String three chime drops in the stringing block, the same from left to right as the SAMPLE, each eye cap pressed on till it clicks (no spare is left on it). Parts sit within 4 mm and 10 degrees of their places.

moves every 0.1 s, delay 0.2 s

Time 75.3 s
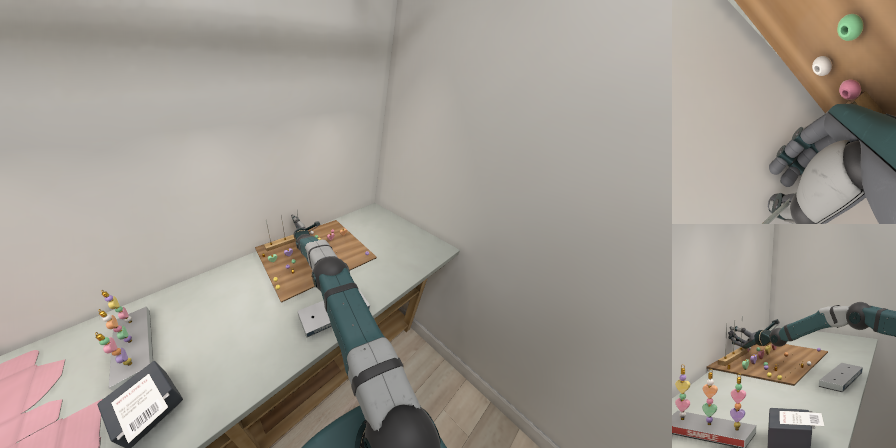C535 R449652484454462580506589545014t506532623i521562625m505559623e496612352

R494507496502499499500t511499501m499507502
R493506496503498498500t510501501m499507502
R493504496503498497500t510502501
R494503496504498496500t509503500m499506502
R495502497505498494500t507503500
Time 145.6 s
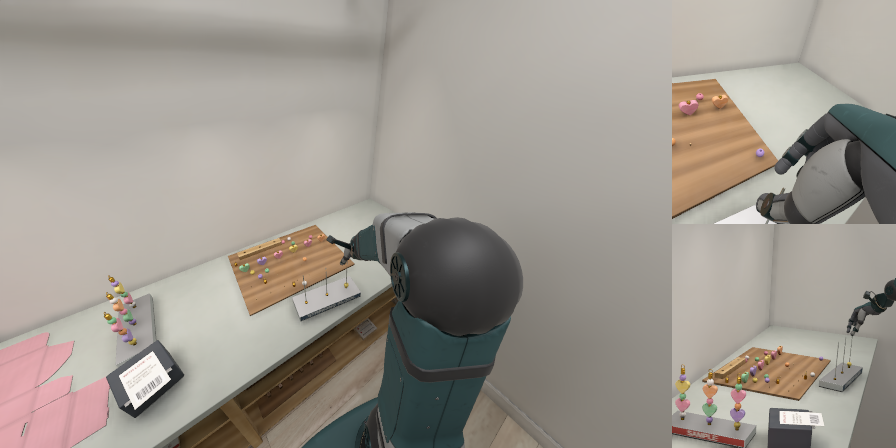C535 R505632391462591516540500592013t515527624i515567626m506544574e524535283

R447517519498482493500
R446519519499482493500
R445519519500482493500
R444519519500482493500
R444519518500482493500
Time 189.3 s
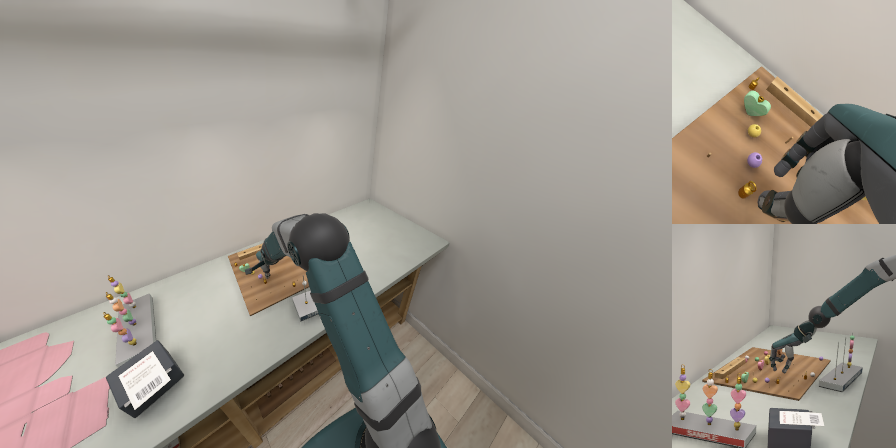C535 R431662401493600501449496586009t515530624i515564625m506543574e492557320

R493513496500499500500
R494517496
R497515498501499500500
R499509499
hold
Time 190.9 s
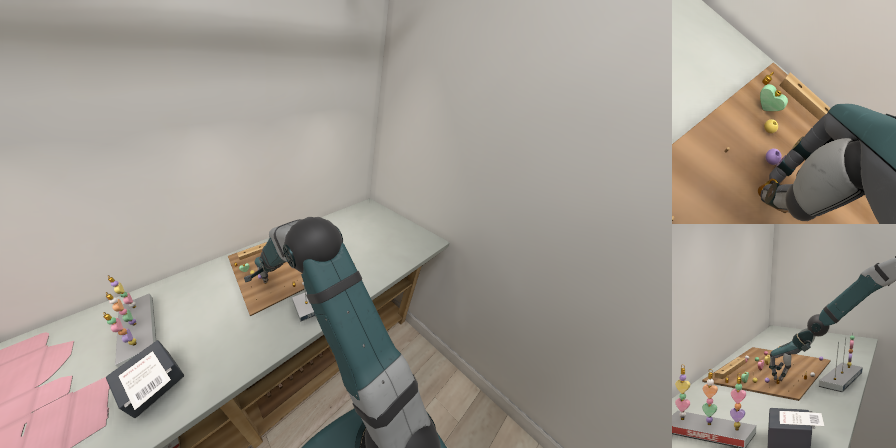C535 R429669399493600502448495585000t516536624i516555626m506543574e489560321

Rt501507498i501494498m500500497
hold
Rm500500497
Rm500500497
Rm500500497
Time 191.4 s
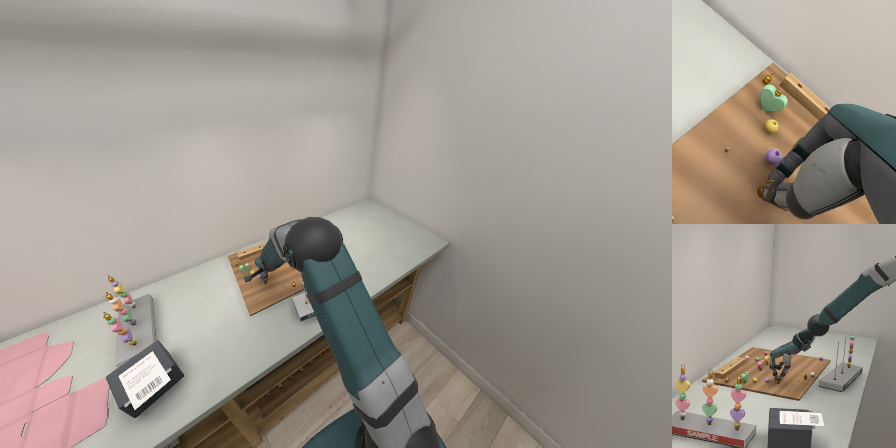C535 R429669399493600502448495585000t515538624i517552625m506544572e490560321

R500499500m500500497
R500488500
R504476500m500500497
R519468498500503500500
R536468496500505500500
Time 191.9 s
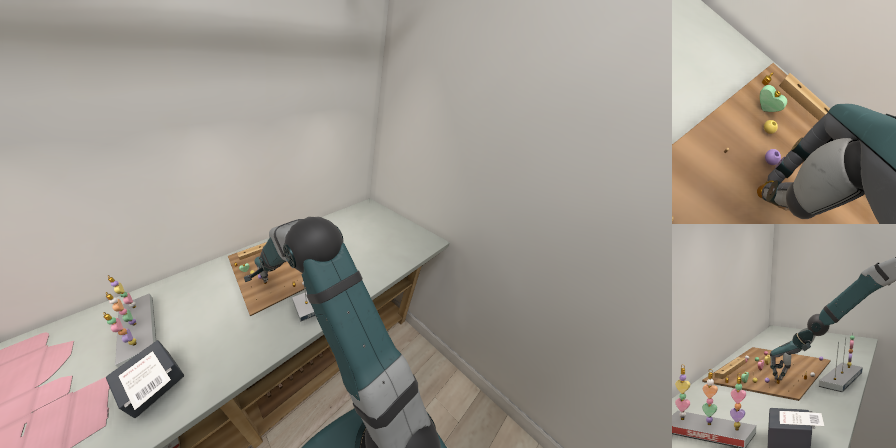C535 R429667399493600501448495585000t515538624i517551625m506544567e490560321

R547470495500507500500
R551473494500508500500
R553475494499508500500
R555476495499509499500
R556477495499509499500
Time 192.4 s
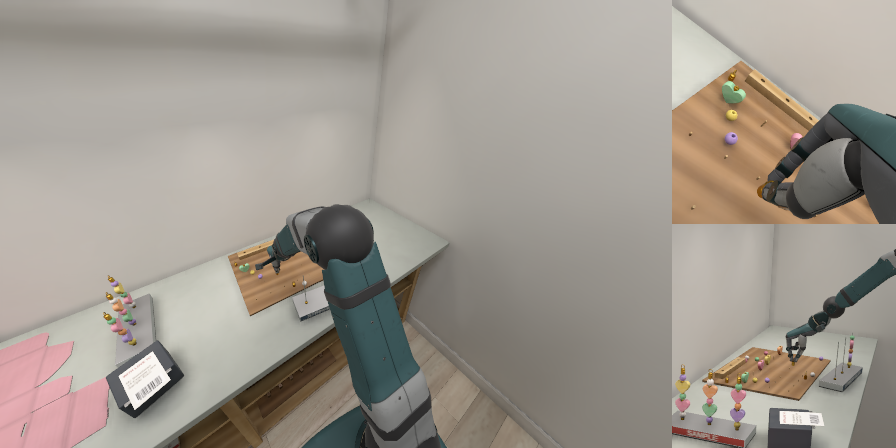C535 R446652397493600503455494589000t515538624i517551625m506544565e502548311

R557478495500510499500
R557479495500510500500t502506498m500501499
R557479495500511500500
R557479495499511499500
R558479495499511499500
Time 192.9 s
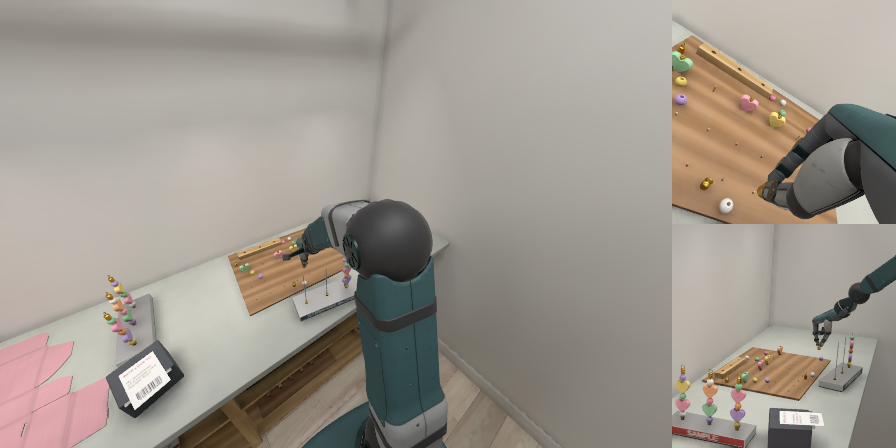C535 R473640394493600504471494595000t515538624i517551625m506544565e515539298

R558479495499512499500
R557480495500512500500
R549483495500511499500
R538487497500508499500
R523492499499505499500
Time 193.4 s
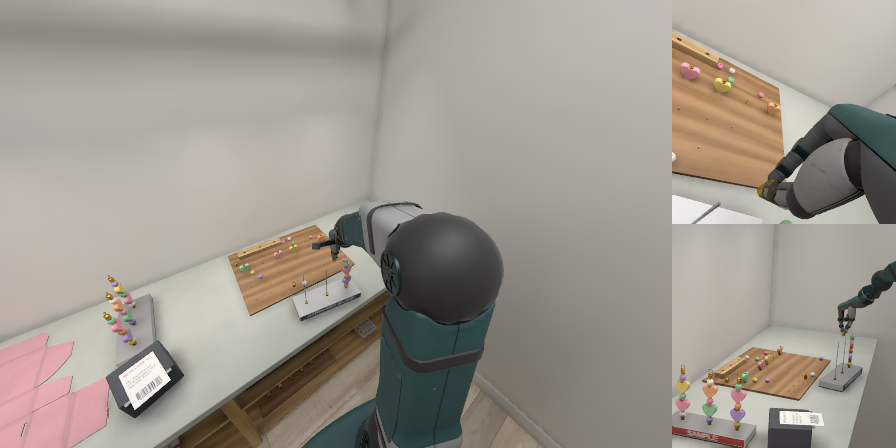C535 R498630391494600504489495599000t516538624i517552625m506545564e523536284

R511497500
hold
hold
hold
hold
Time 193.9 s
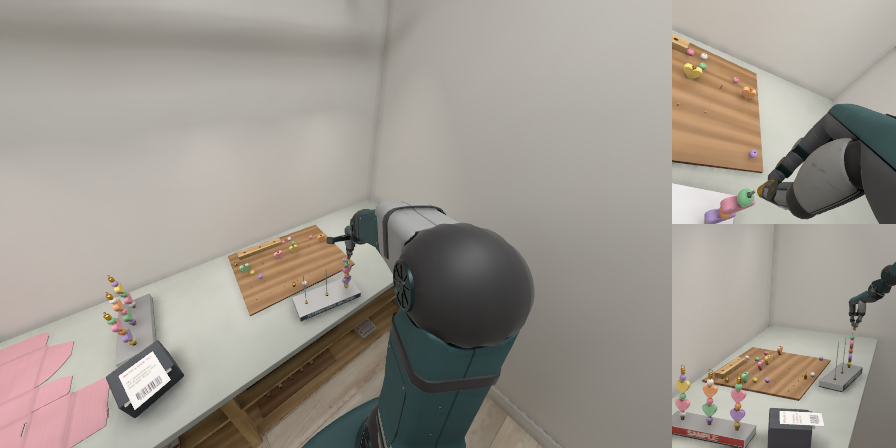C535 R510626390495600504498496600000t516538624i517552625m506545564e524535280

R498503501500499500500
R495506501
R496508501
R498507500
R499506499500499499500
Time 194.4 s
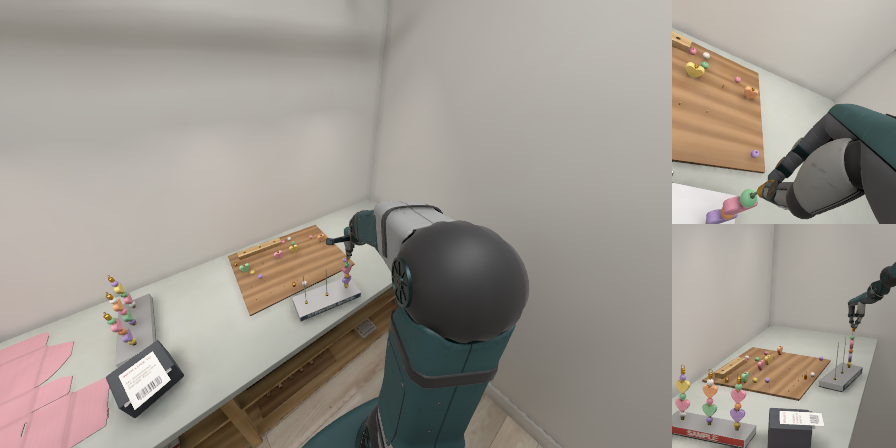C535 R510627390495600504498496600000t516538624i517552625m506545564e524535281

R499505500500497498500
R499503500499493495500
R498501500498490492500t502504499i500496499
R498500500499487490500t501501500i500499500
R498500500500486490500t500499500i500501500
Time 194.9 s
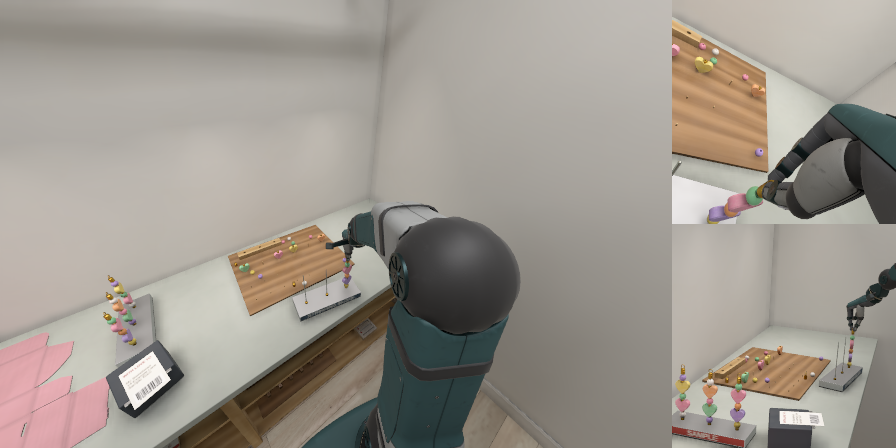C535 R509630390498600503493496600000t516538624i517552625m506545564e524535283

R498500500502485490500t500497500i500503500
R498501499504485490500t500495500i500506500
R498501499506485490500t500494500i499509499m500500502
R498500498507486490500t500498500i499507500m500497505
R499500498507486490500i499504500m500499507
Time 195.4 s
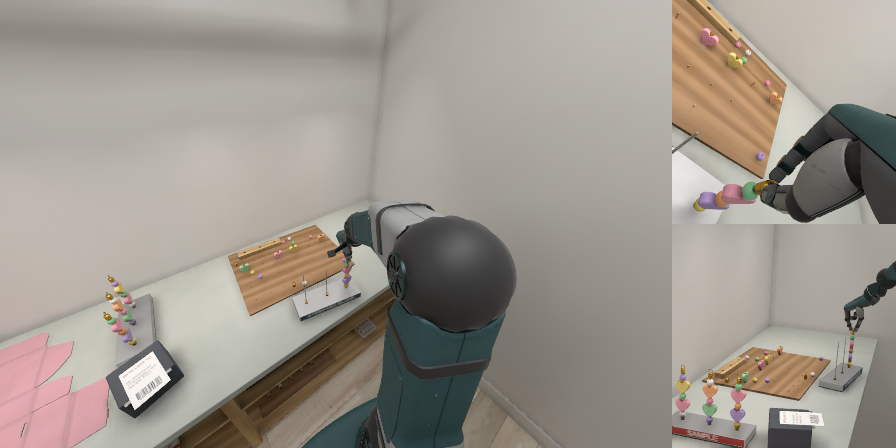C535 R509630390516598508466498594001t516534624i517556625m506545564e523535283

R499501498508487490500
R499501498509487490500m500501504
R499501498509488490500
R499501498508490492500m500500502
R499501499506493494500m500500502
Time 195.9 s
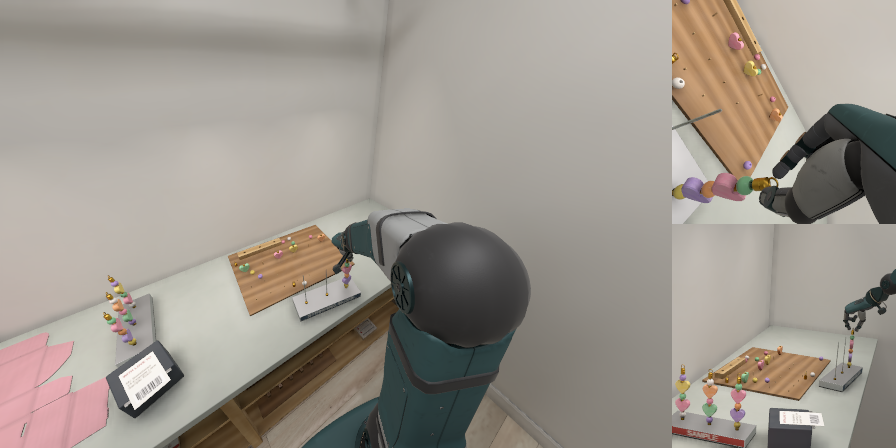C535 R509630390528593525445494584004t516533624i516561625m507543572e524535280

R499500500504496497500
hold
hold
R500500500
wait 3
Rt499504500i500496500
R500500499
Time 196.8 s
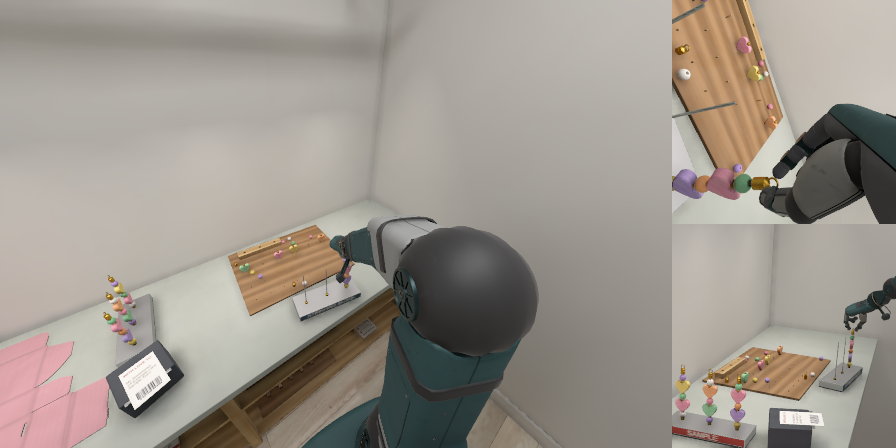C535 R509630390533587537436492576004t516533624i516561625m507543574e524535279

Ri500496500
R500500500t500504500i500495500
hold
Rt500503500i500495500
Rt500504500i500499500
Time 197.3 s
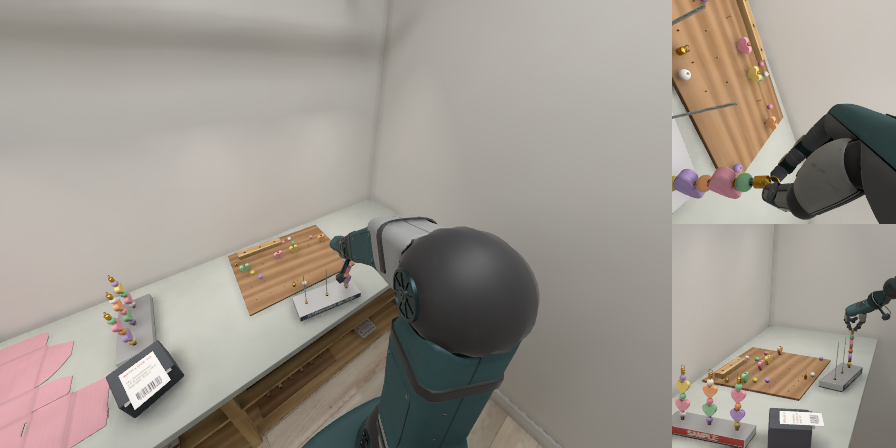C535 R509630390533587537436492576000t515538624i516556626m507543574e524535278

Rt501503499i501496498m500500499
R500501500t501505498i501494497m500500497
R500504500
R501506499t501506498i501493498m500500497
R501509499t501507498m500500497
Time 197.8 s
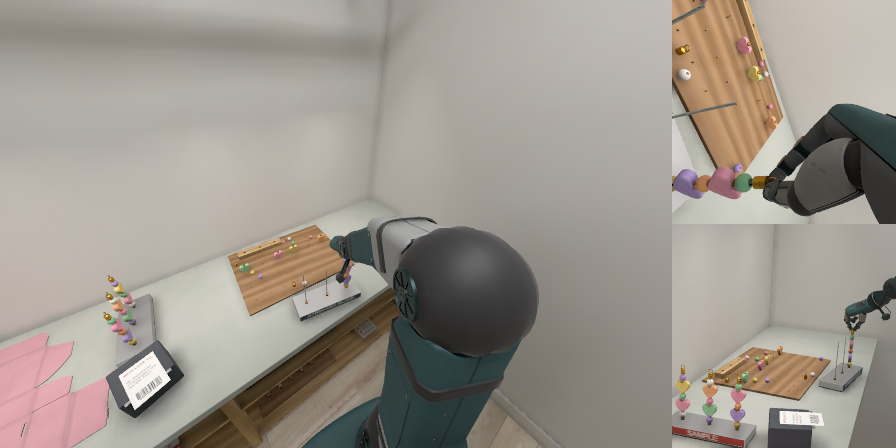C535 R509630390533587537436492576000t515539624i516553625m507543572e524535278

R501512499t502507498i501492498m500500497
R501514499t503506499i501493498m500500497
R501516499t502506499m500500497
Rm500500497
hold
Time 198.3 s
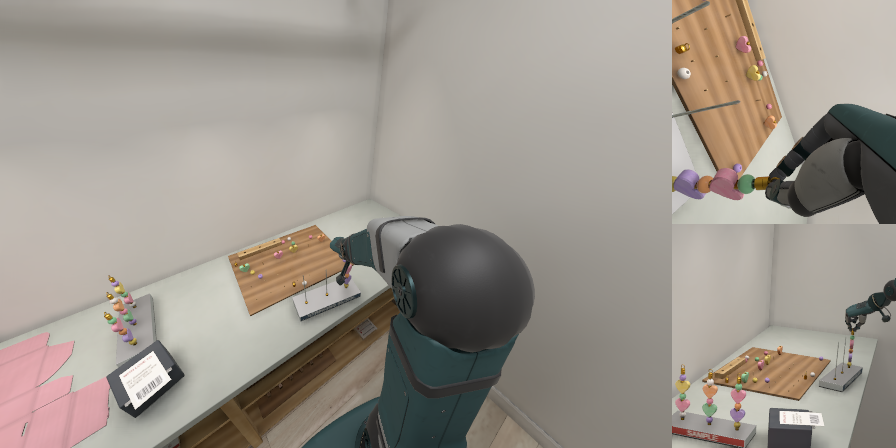C535 R509631390533586539436490576000t513541624i516554626m507544568e524535280

hold
R500509499
R500502500
R500496501
R500492501
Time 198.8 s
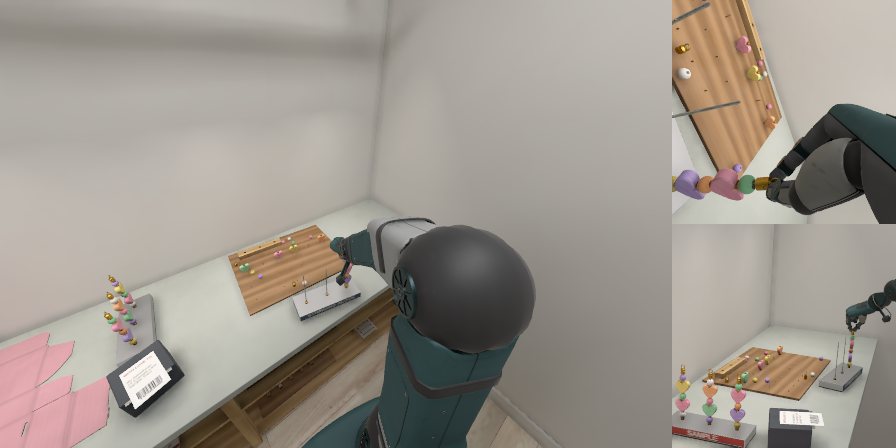C535 R509631390533586538436491576000t512541624i516554626m507544566e524535280

R500492500m500501500
Rt501507498m500501499
Rt501505498i501496499m500501500
Rt500504498m500500501
Rm500500502
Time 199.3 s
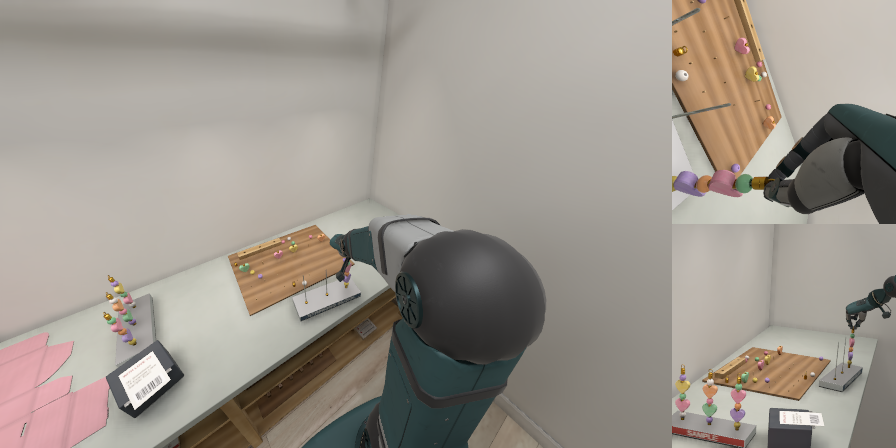C535 R509629389533587537436492576000t514540624i516553625m507544565e524535277

hold
hold
R500500501499502502500
R501499501496505504500
R501499502494508507500
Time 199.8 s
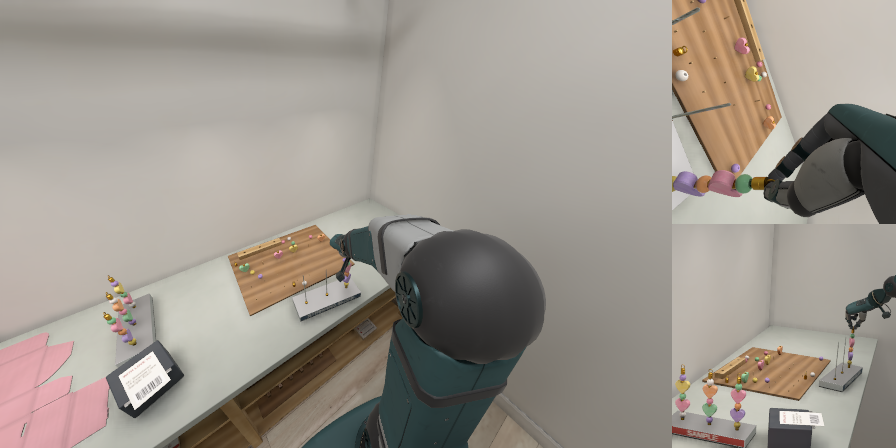C535 R509629389533587537436492577000t514539624i517553626m507544567e524535277

R502499502493510509500
R502499502493512510500
R502499501492514511500
R502500501493514511500
R502500501494514511500
